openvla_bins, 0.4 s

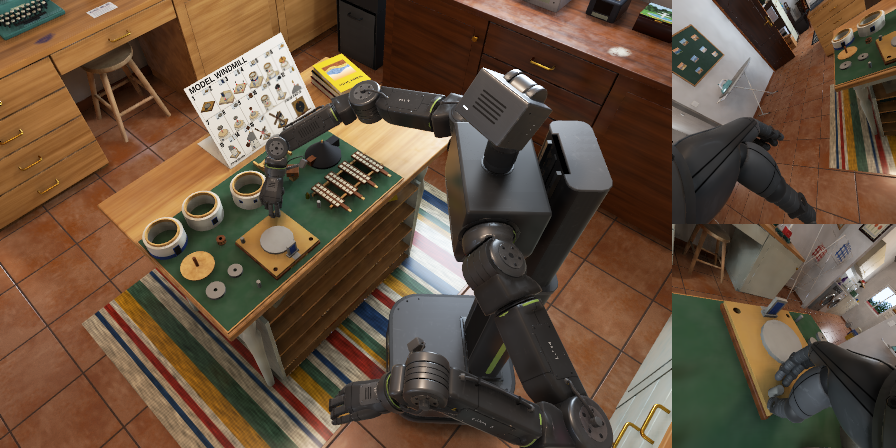R -180 -44 1519, 1 60 80, -23 78 -58, 22, tips 13 22 104, 20 56 105, 6 57 105, -8 35 53, -18 32 47. L 49 334 903, 3 61 79, 100 2 -6, 81, tips 13 10 103, 18 -89 104, 3 -90 105, -11 -90 102, -24 -88 86. Base. Camera 1226, -3 -60 -80

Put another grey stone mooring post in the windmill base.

138 95 84 128 146 150 75 128 128 128 128 128 128 128 128 128 128 128 129 128 128 129 128 128 128 128 128 128 255 128 128 128 128 128 128 128 128 128 128 128 128 128 128 128 128 128 128
